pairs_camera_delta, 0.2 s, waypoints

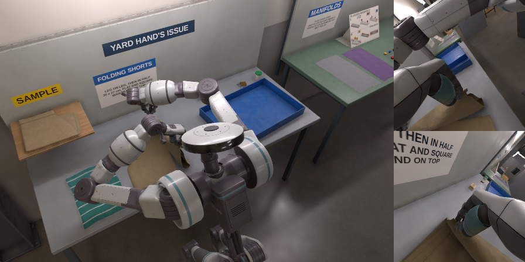R -315 -124 1973, -2 68 73, 64 -55 53, 0, tips 22 53 151, 29 72 154, 6 67 153. L -101 68 1662, 6 64 77, -81 49 -33, 0, tips 17 -53 151, 25 -69 155, 6 -68 154. Base. Camera 2328, 2 -68 -73

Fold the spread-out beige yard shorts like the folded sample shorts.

R: position x=-21 y=+15 z=-1 rotation rx=+0.0 ry=-0.1 rz=+0.0 grip=+1 thumb thumb_x=+4 thumb_y=+24 thumb_z=-11 index index_x=+0 index_y=-22 index_z=-9 middle middle_x=+0 middle_y=-7 middle_z=-3 | L: position x=-40 y=+28 z=-4 rotation rx=-0.1 ry=+0.1 rz=-0.1 grip=+1 thumb thumb_x=+8 thumb_y=-26 thumb_z=-12 index index_x=+3 index_y=+22 index_z=-9 middle middle_x=+1 middle_y=+10 middle_z=-5 | base forward=+0 left=+0 turn_left=+0.0
